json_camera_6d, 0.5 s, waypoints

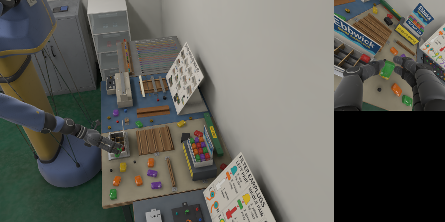R -248 180 1403, 79 42 46, 42 18 -89, 22, tips 0 -23 176, 15 19 177, -15 23 178. Base. Camera 1188, -3 -74 -67
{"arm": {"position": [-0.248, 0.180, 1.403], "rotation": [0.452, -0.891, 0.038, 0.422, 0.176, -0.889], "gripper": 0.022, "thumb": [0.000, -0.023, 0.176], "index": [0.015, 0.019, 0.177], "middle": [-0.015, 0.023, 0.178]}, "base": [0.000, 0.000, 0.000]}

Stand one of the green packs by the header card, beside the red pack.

{"arm": {"position": [-0.275, 0.131, 1.475], "rotation": [0.126, -0.978, -0.165, 0.214, 0.190, -0.958], "gripper": 0.005, "thumb": [0.000, -0.018, 0.175], "index": [0.015, 0.017, 0.177], "middle": [-0.015, 0.016, 0.176]}, "base": [0.000, 0.000, 0.000]}
